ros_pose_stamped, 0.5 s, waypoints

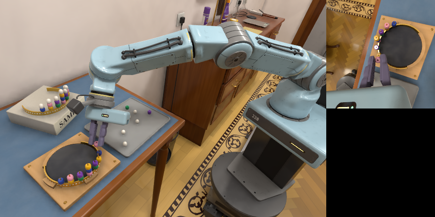R 814 -129 878, 40 44 -80, 73 -68 -1, 12. Camera 905 257 1289, -49 -62 -61, -83 55 10
pose: {position: {x: 0.8141, y: -0.1286, z: 0.8779}, orientation: {x: -0.871, y: -0.378, z: -0.287, w: 0.130}}
gripper: {position: 0.0123}

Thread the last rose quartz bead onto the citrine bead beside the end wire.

pose: {position: {x: 0.8158, y: -0.1219, z: 0.8704}, orientation: {x: -0.870, y: -0.378, z: -0.287, w: 0.131}}
gripper: {position: 0.0076}
